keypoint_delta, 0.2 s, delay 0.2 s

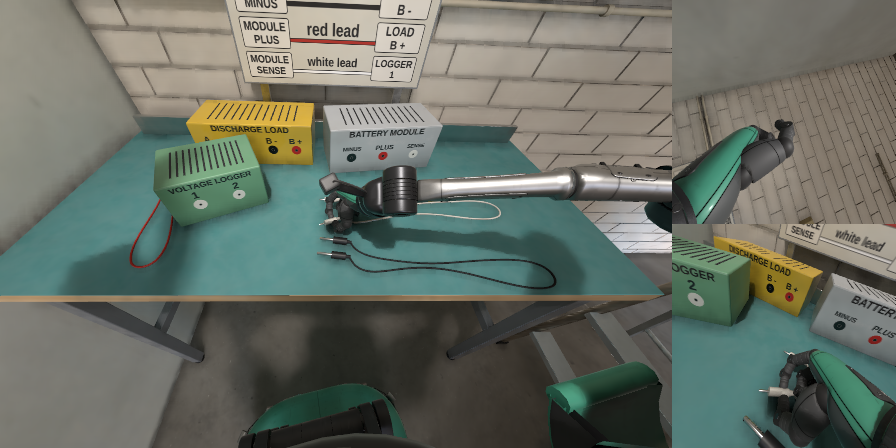R 8 398 344, -34 94 -6, -15 0 99, 0, tips 17 35 106, 24 55 107, 6 43 70, -10 40 62, -21 39 56. L -213 -348 134, 58 -51 63, 75 3 -66, 0, tips 52 -88 73, 17 -80 125, 4 -87 125, -13 -88 121, -28 -92 108. Base. Head -12 40. Camera 398, 3 76 65, 100 -4 0

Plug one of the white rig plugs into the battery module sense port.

R501475501t502508496i497494498m500500496r500500496l500500497 L500500500t501500500i500500500r499500500l500499499
